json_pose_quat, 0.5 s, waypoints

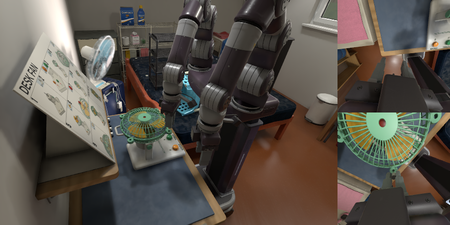R 346 97 260, -1 -1 -100, -70 -72 1, 14. L 320 311 283, -1 0 -100, -31 -95 0, 45. Base. Camera 605 650 754, -34 -74 -58, -93 37 6
{"right": {"position": [0.346, 0.097, 0.260], "rotation": [0.005, 0.927, -0.376, -0.001], "gripper": 0.014}, "left": {"position": [0.320, 0.311, 0.283], "rotation": [0.002, 0.988, -0.157, -0.004], "gripper": 0.045}, "base": [0.000, 0.000, 0.000]}

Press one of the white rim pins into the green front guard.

{"right": {"position": [0.345, 0.097, 0.254], "rotation": [0.003, 0.927, -0.375, -0.003], "gripper": 0.000}, "left": {"position": [0.319, 0.311, 0.283], "rotation": [-0.001, 0.988, -0.157, -0.004]}, "base": [0.000, 0.000, -0.001]}
